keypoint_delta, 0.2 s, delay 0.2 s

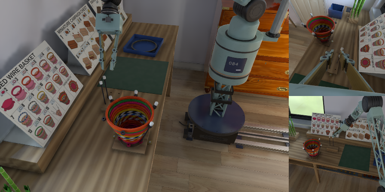R -179 612 926, -4 76 -64, -100 0 7, 27. Base. Camera 859, 0 66 75, 100 0 0

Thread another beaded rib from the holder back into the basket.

R475528519508488488508487483 B500500500
